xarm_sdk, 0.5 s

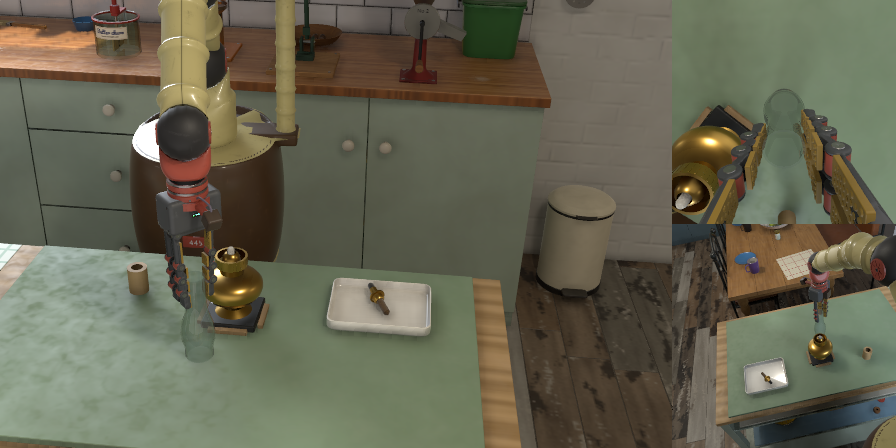R 696 95 151, -1 0 -100, 62 -78 -1, 36. Camera 1862 339 914, -88 -1 -48, -2 100 2
arm.set_servo_cartesian([696.3, 94.9, 150.8, -179.6, 0.3, 38.5])
arm.set_gripper_position(233)

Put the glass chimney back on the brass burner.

arm.set_servo_cartesian([696.4, 95.1, 196.3, -179.6, 0.4, 38.5])
arm.set_gripper_position(173)
